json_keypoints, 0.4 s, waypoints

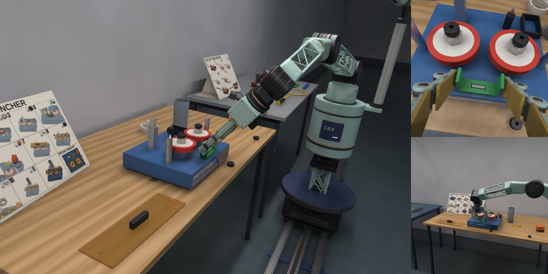R 1119 -354 110, 1 -61 -79, -100 -2 0, 91. Base. Camera 2154 94 570, -85 -39 -36, -45 89 9
{"arm": {"points": [1118.3, -280.3, 204.9, 1175.0, -353.1, 110.2, 1063.9, -354.8, 110.1]}, "base": [0.0, 0.0, 0.000]}

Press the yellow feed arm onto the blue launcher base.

{"arm": {"points": [1118.2, -280.2, 208.9, 1178.3, -353.1, 114.3, 1060.5, -354.9, 114.2]}}
